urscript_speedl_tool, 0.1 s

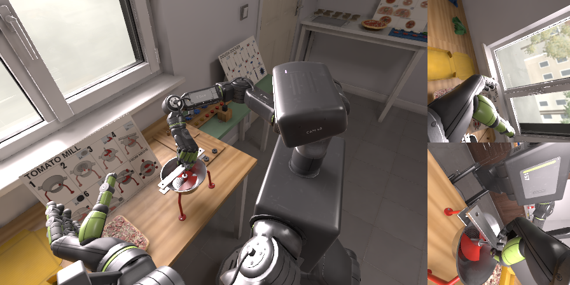R -134 657 553, -32 85 -42, 80 0 -60, 10, tips 17 31 124, 16 66 125, 6 45 63, -10 43 56, -22 42 51. L -235 334 220, -29 -10 95, 90 -37 24, 96, tips 15 12 123, 21 -106 124, 4 -106 125, -13 -107 122, -28 -104 102. Base. Camera 841, -2 70 71, 100 3 0

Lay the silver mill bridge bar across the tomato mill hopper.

speedl(in_tool([0.010, -0.008, 0.022, 0.00, 0.00, 0.00]), a=5) # right
rq_move(255) # right
set_thumb([0.000, 0.000, 0.000]) # right
set_index([0.000, 0.000, 0.000]) # right
set_middle([0.000, 0.000, 0.000]) # right
set_ring([0.000, 0.000, 0.000]) # right
set_little([0.000, 0.000, 0.000]) # right
speedl(in_tool([0.000, 0.000, 0.000, 0.00, 0.00, 0.00]), a=5) # left
rq_move(0) # left
set_thumb([0.000, 0.000, 0.000]) # left
set_index([0.000, 0.000, 0.000]) # left
set_middle([0.000, 0.000, 0.000]) # left
set_ring([0.000, 0.000, 0.000]) # left
set_little([0.000, 0.000, 0.000]) # left
set_base([0.000, 0.000, 0.00])
